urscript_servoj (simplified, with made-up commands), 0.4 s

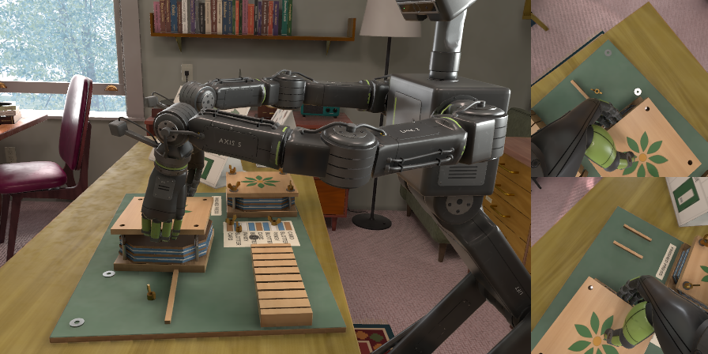R joints 94 -1 -91 42 85 -83 140, 651 24 130, 23 59 -77, 3 -80 -60, 60, tips 15 9 124, 21 84 126, 4 85 125, -13 84 121, -27 87 109. L joints 87 27 -77 49 88 -83 105, 664 175 133, 6 -75 -65, -22 -65 73, 60, tips 15 -9 124, 21 -84 125, 4 -84 125, -12 -85 122, -28 -87 109. Torso joints 395. Base. Camera 547 1094 508, -10 -95 -31, -99 10 2
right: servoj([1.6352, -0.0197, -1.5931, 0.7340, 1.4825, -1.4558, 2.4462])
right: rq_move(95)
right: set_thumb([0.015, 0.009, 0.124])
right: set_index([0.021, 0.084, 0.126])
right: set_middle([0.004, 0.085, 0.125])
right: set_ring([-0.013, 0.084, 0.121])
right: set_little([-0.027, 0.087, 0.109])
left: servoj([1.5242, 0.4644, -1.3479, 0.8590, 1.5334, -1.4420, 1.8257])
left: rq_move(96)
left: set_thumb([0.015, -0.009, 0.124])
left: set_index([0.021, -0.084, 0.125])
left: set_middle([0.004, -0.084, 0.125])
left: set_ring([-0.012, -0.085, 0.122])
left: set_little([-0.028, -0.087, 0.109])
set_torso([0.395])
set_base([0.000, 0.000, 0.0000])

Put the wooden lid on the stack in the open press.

right: servoj([1.6163, -0.0161, -1.5891, 0.7511, 1.4769, -1.4260, 2.4460])
right: rq_move(136)
right: set_index([0.022, 0.077, 0.125])
right: set_middle([0.004, 0.077, 0.124])
left: servoj([1.5066, 0.4647, -1.3431, 0.8770, 1.5365, -1.4220, 1.8309])
left: rq_move(136)
left: set_index([0.021, -0.078, 0.125])
left: set_middle([0.004, -0.078, 0.125])
